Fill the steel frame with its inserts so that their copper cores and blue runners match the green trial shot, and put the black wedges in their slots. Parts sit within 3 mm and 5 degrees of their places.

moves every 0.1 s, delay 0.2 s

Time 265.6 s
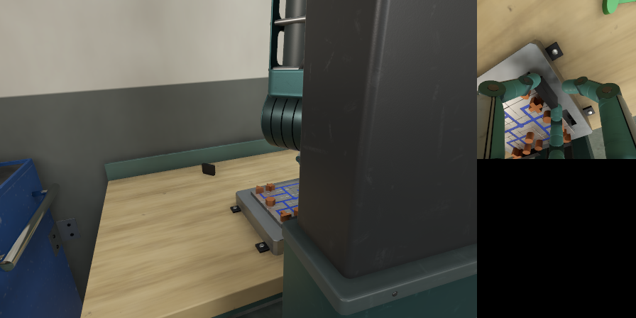C521 R553577409500600500576500436041t500466652i515509648m470517652e523523348

Rt500499500m501500500
Ri501501500m499500500
Rt500499500i502501500m499501500
Rt500499500i503502501m498501500
Rt500498500m498501500
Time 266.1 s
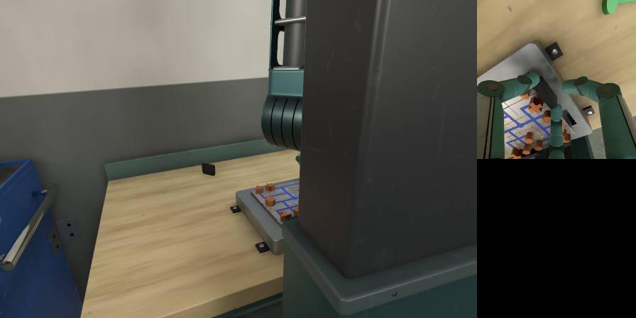C521 R553577409500600500576500436044t500464653i516509648m469518652e523523348

Rt500494500i511506503m495503500
Ri514508503m494503500
Rt500495500i514508503m494503500
R499500499t500496500m495503500
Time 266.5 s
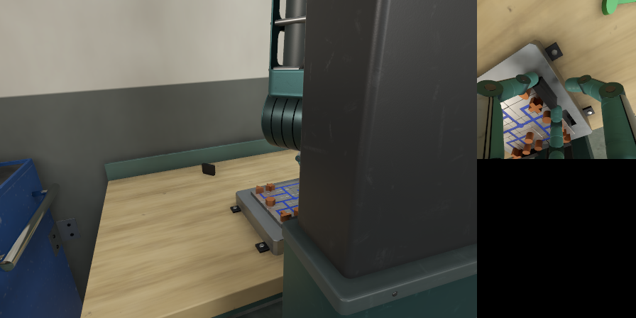C521 R553577409500600500576500436055t500461652i525514650m466520652e523523348

Ri505503501
Rt500497500
hold
hold
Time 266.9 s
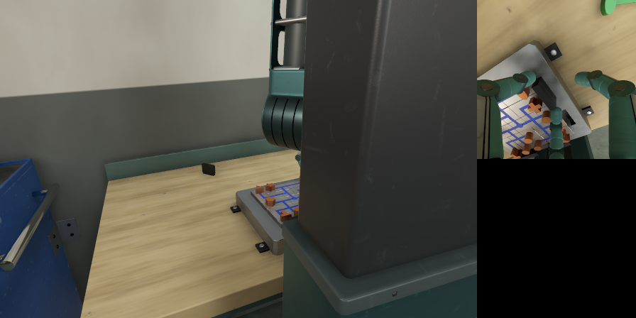C521 R554577409500600500576500435065t500458652i534519652m463521652e523523348

R498494499
R498487499
R499484500t500500501m501500500
R500485500t500503500m504498500
R500491500t500504500
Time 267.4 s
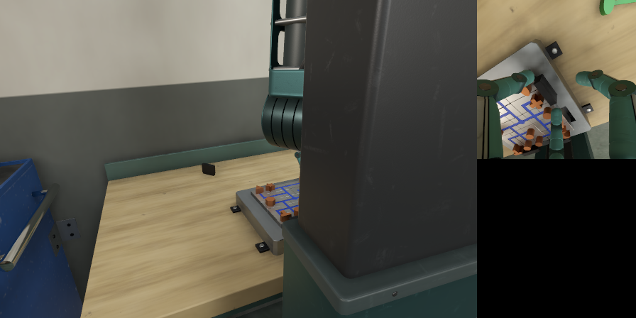C521 R553573409500600500576500436069t500456652i534519652m461523652e523523348

R501497500
Rm502499500
hold
R498500501t500501500m502499500
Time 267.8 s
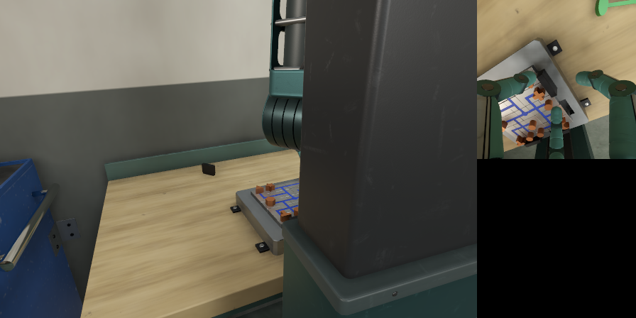C521 R553570409500600500576500436064t500460652i534519652m464521652e524523348

R494500508500498500500t500504499i496498499m504498499
R489500518500494500500t500501500i500500501m501499500
R479500533500490500500
R468500544500486501500i501501501
